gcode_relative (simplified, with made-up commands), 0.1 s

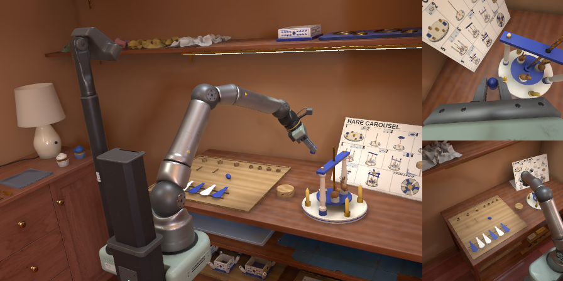R 684 -270 994, 30 -50 -81, -91 -41 -8, 23. Camera -850 -786 1594, 79 53 -32, 52 -85 -10

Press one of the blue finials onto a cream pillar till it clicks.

G91 G1 X-0.1 Y-22.0 Z8.5 A-2.9 B-0.8 C1.2 S0.0
